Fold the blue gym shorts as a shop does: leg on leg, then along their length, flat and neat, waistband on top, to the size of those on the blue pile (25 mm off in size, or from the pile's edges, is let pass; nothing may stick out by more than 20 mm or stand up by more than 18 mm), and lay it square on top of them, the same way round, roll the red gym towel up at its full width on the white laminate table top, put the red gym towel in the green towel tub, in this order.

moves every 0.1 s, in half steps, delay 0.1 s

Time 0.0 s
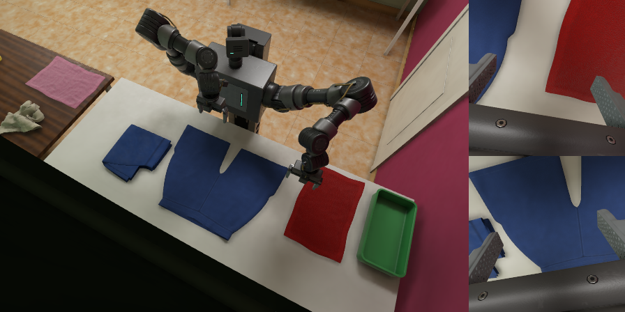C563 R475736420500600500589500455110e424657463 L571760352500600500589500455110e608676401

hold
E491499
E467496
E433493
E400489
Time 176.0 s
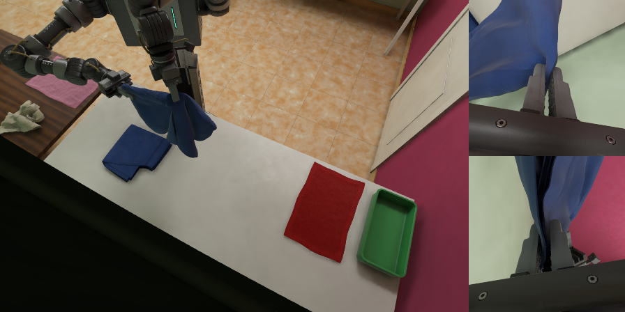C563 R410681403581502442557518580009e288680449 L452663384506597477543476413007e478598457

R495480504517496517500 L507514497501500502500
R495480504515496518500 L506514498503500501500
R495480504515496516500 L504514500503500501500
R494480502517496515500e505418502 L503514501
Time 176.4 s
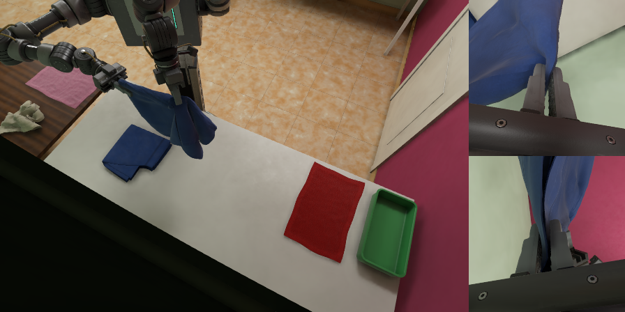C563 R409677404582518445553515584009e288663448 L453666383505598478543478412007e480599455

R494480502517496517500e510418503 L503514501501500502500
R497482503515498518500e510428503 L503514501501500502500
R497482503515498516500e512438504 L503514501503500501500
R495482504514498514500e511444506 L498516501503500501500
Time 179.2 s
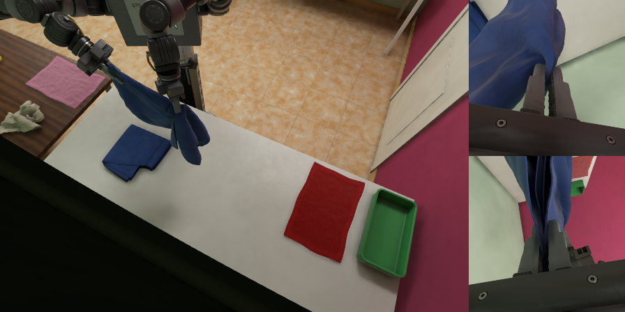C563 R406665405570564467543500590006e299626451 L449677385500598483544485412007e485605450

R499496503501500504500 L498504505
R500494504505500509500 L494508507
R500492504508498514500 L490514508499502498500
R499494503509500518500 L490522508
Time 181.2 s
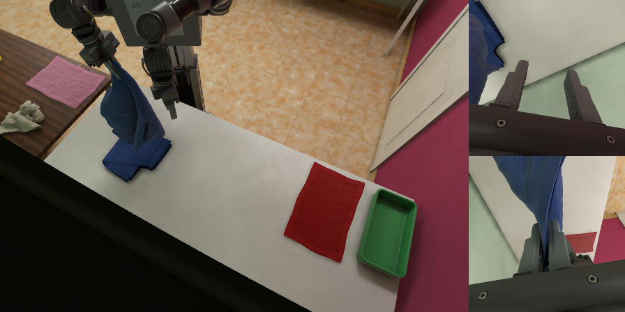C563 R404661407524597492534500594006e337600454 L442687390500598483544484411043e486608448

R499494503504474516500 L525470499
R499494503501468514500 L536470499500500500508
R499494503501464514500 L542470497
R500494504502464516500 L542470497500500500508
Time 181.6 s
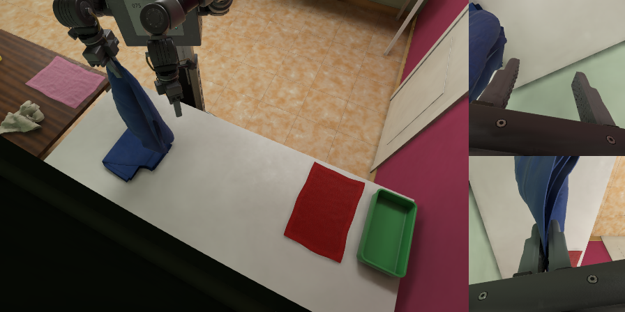C563 R404660408516599497517500599006e345598455 L448682390500598482544484411062e488606450

R500494504502464516500 L540472497
R500494504499466515500 L539474500e515482518
R497494503498464516500 L528484500501504502500
R495494504498466516500 L516494502500508506500
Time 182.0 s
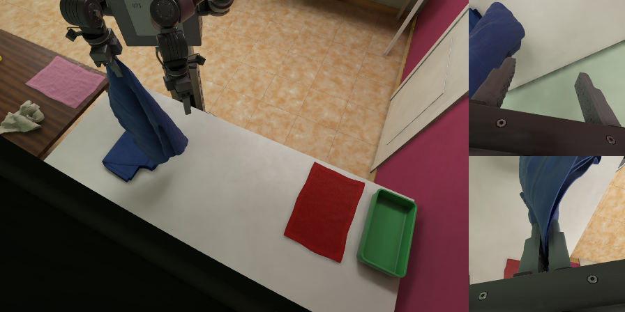C563 R404659408504600500489500599006e359594460 L456677389499599483543485411070e493602453

R497496503499478509500 L505500502
hold
hold
L496500500500500500500
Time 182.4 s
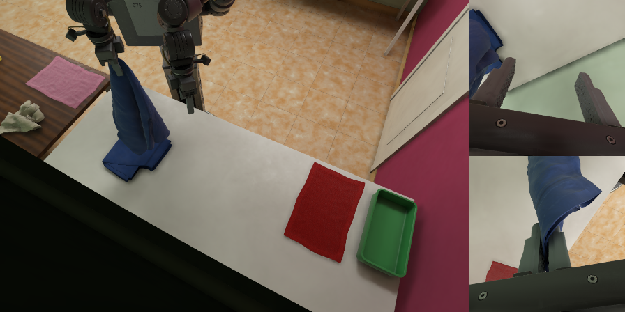C563 R404659409500600500479500598006e363593462 L458677389496598483541486410070e496603454

hold
hold
hold
R505498502 L504500500
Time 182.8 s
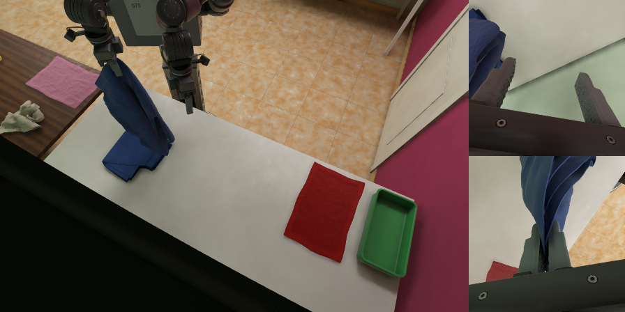C563 R403659409500600500479500598006e363593462 L457677389496598483541486410070e496603454

R503498503
hold
hold
hold
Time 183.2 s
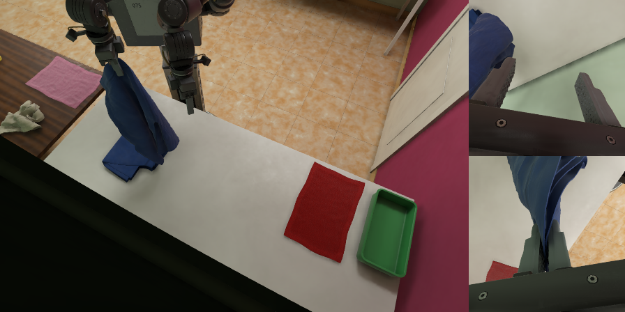C563 R404659409500600500479500598006e363593462 L457677389496598483541486410070e496603454

hold
hold
hold
hold
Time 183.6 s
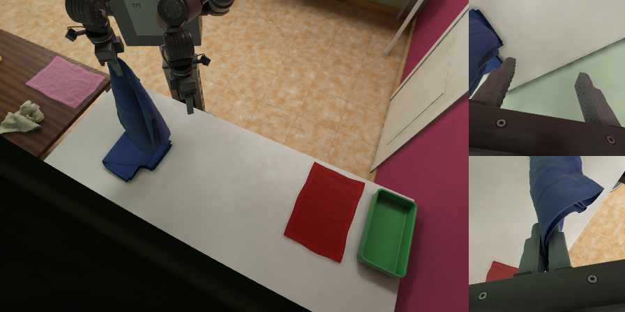C563 R404659409500600500479500598006e363593462 L457677389496598483541486410070e496603454

hold
hold
hold
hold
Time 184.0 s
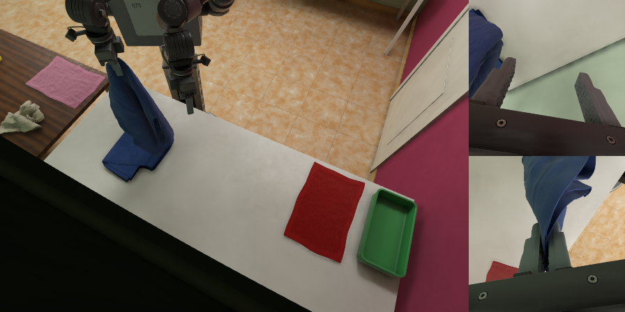C563 R404659409500600500479500598006e363593462 L457677389496598483541486410070e496603454

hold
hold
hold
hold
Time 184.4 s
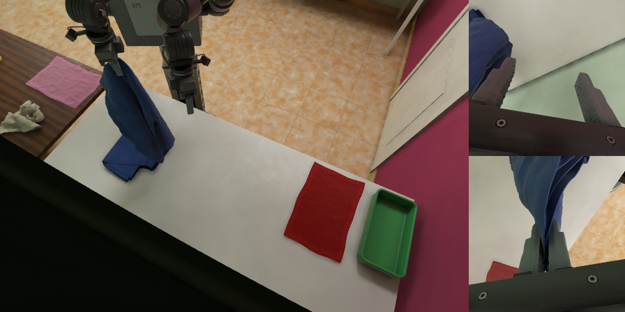C563 R404659409500600500479500598006e363593462 L457677389496598483541486410070e496603454

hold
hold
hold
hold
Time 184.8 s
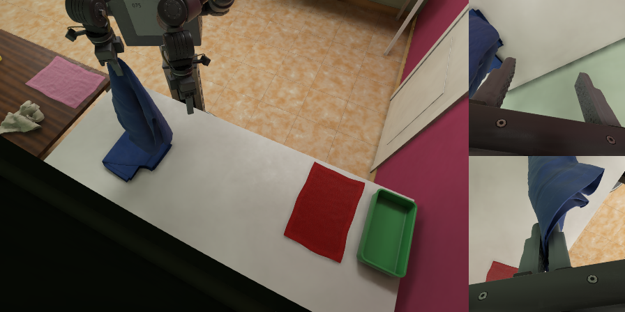C563 R404659409500600500479500598006e363593462 L457677389496598483541486410070e496603454

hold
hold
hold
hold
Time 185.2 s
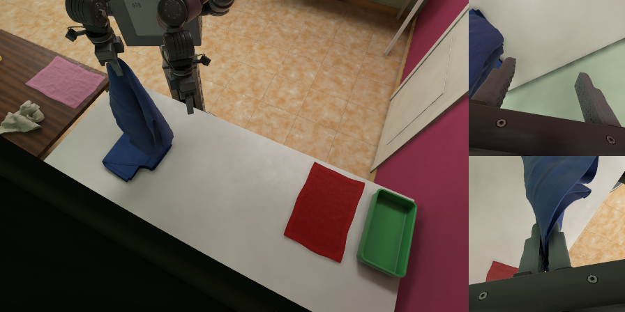C563 R404659409500600500479500598006e363593462 L457677389496598483541486410070e496603454

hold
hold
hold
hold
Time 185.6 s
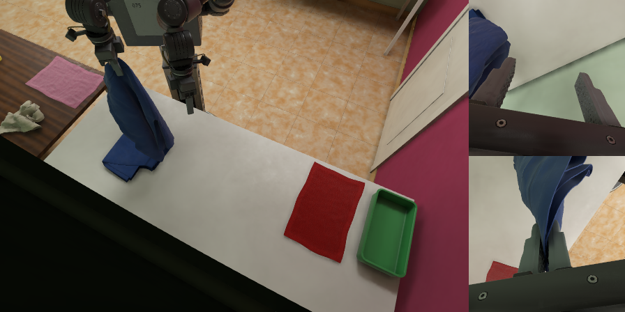C563 R404659409500600500479500598006e363593462 L457677389496598483541486410070e496603454

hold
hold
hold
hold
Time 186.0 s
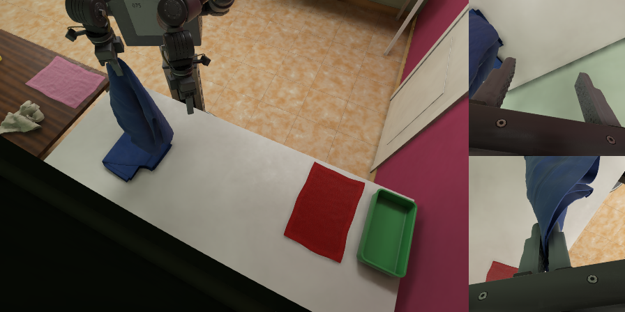C563 R404659409500600500479500598006e363593462 L457677389496598483541486410070e496603454

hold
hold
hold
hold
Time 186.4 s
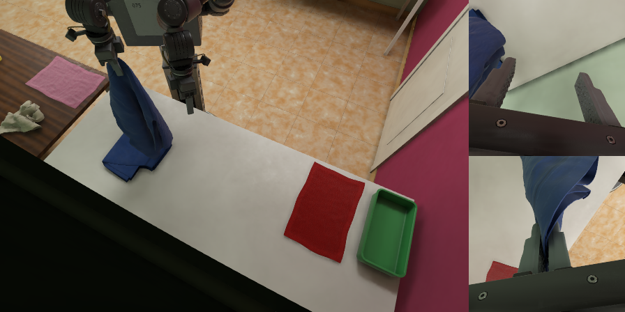C563 R404659409500600500479500598006e363593462 L457677389496598483541486410070e496603454

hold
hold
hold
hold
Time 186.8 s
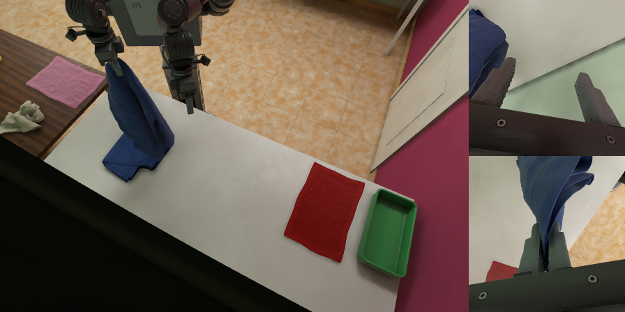C563 R404659409500600500479500598006e363593462 L457677389496598483541486410070e496603454

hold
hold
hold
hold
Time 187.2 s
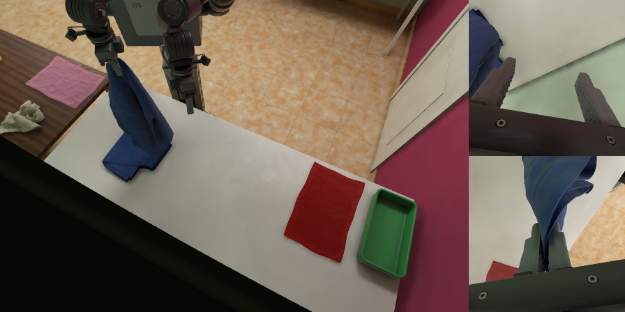C563 R404659409500600500479500598006e363593462 L457677389496598483541486410070e496603454

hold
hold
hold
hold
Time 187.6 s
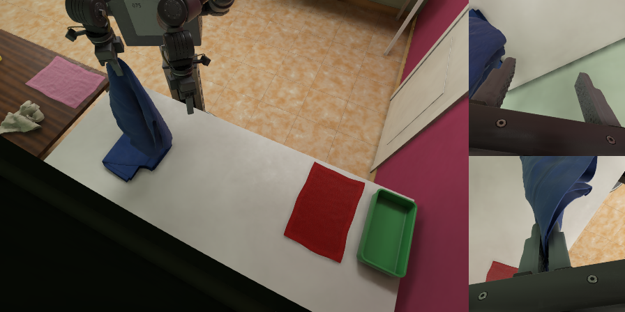C563 R404659409500600500479500598006e363593462 L457677389496598483541486410070e496603454

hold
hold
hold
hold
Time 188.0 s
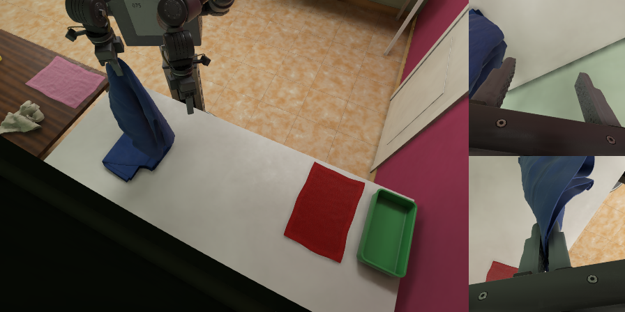C563 R404659409500600500479500598006e363593462 L457677389496598483541486410070e496603454

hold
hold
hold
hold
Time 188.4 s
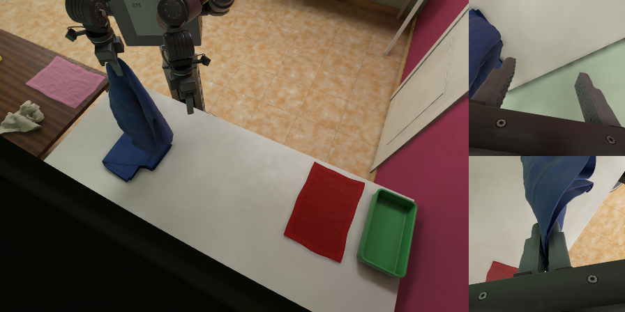C563 R404659409500600500479500598006e363593462 L457677389496598483541486410070e496603454

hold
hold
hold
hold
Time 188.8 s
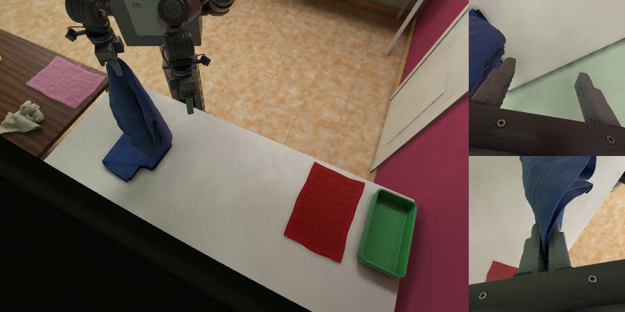C563 R404659409500600500479500598006e363593462 L457677389496598483541486410070e496603454

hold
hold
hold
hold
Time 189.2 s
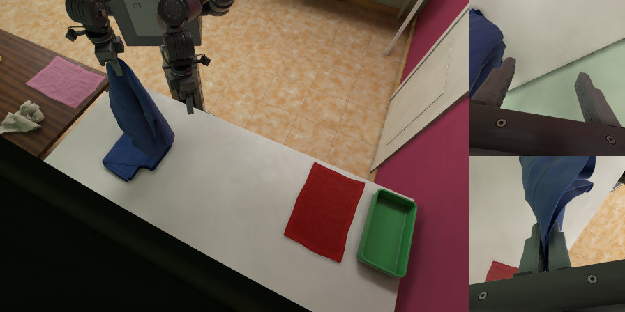C563 R404659409500600500479500598006e363593462 L457677389496598483541486410070e496603454

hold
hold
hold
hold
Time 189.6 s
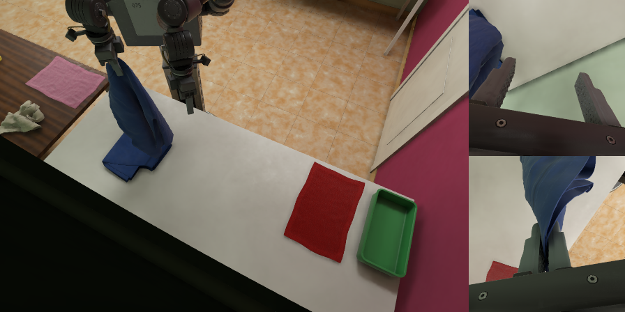C563 R404659409500600500479500598006e363593462 L457677389496598483541486410070e496603454

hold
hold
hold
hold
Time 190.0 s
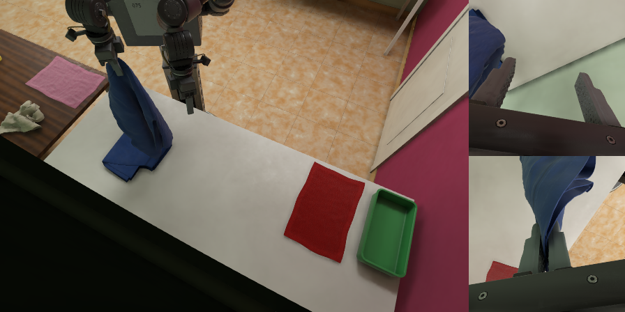C563 R404659409500600500479500598006e363593462 L457677389496598483541486410070e496603454

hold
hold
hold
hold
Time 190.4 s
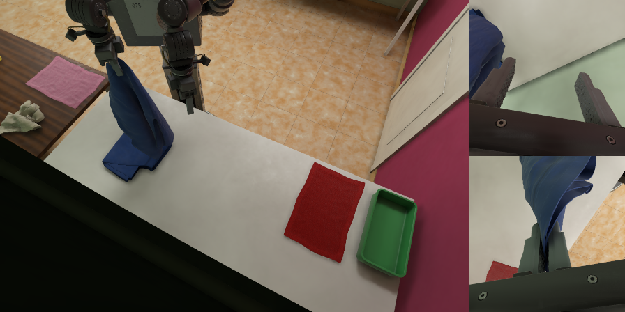C563 R404659409500600500479500598006e363593462 L457677389496598483541486410070e496603454

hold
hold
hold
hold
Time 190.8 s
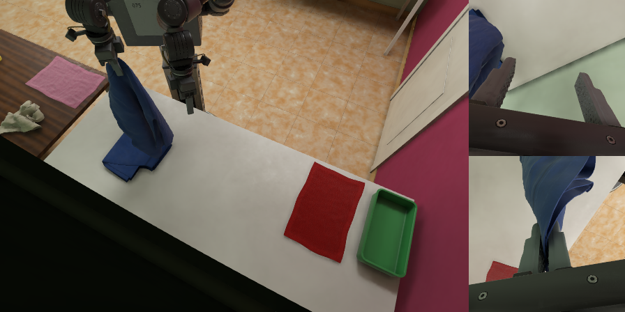C563 R404659409500600500479500598006e363593462 L457677389496598483541486410070e496603454

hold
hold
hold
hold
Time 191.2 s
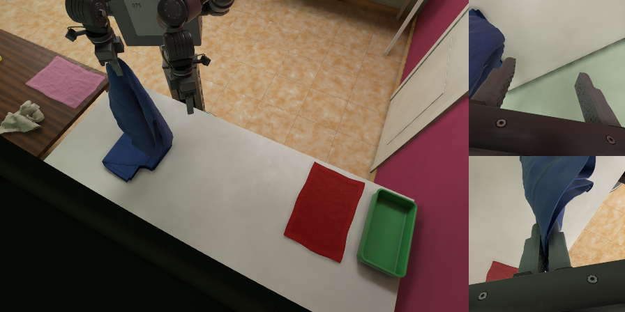C563 R404659409500600500479500598006e363593462 L457677389496598483541486410070e496603454

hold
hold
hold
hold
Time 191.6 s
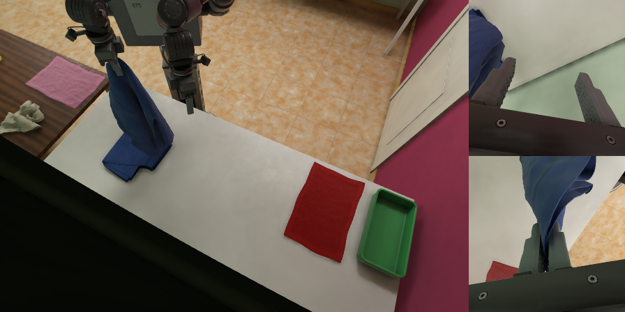C563 R404659409500600500479500598006e363593462 L457677389496598483541486410070e496603454

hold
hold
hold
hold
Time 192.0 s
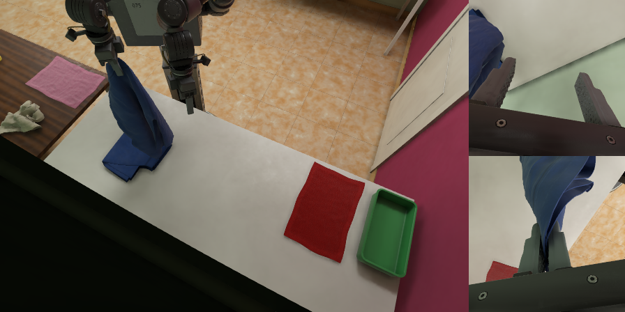C563 R404659409500600500479500598006e363593462 L457677389496598483541486410070e496603454

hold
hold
R499498503500490500500 L502500499503502501500
R500498504498480501500 L504500499503504503503
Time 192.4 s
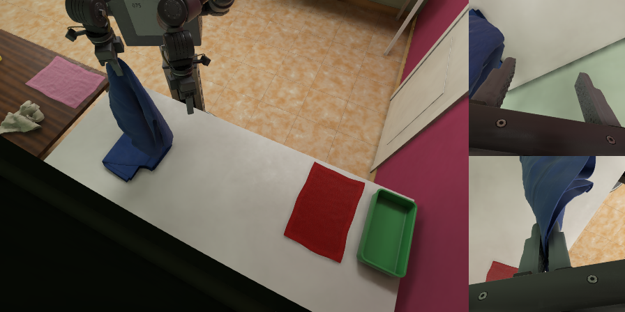C563 R404659409500600500479500598006e363593462 L457677389496598483541486410070e496603454

R498498507498474501500 L503500497504506505500
R498498507500472500500 L503498497504506505505
R498498507500472500500 L503498497506506504500
R498498507500472500500 L503500497505506502500
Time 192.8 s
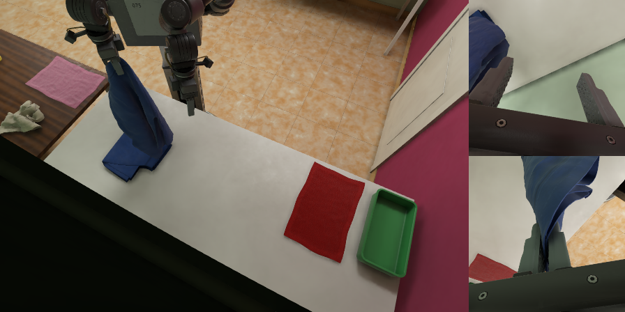C563 R403659410500600500459500591006e362591464 L458676388492599487537491408075e497604453

R498498507500470500500 L503500497505506502500
R498498505500470500500 L503500497504506505504
R498498507500470500500e499490513 L503498497504506505500
R498498507500470500500 L503498497506506504500
